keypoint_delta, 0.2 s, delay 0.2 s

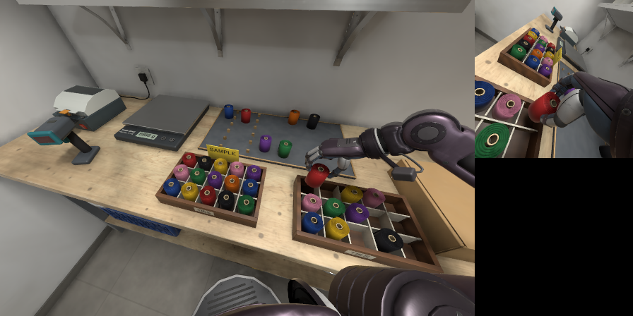R 219 332 264, -8 100 4, -87 -9 49, 40, tips 13 12 105, 20 64 105, 5 65 106, -9 36 47, -18 35 43. Base. Camera 460, 0 73 68, 100 0 0

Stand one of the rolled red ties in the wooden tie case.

R500527499488499510514501496t501516498i499493499m500493498r500500500l500500500 B500500500
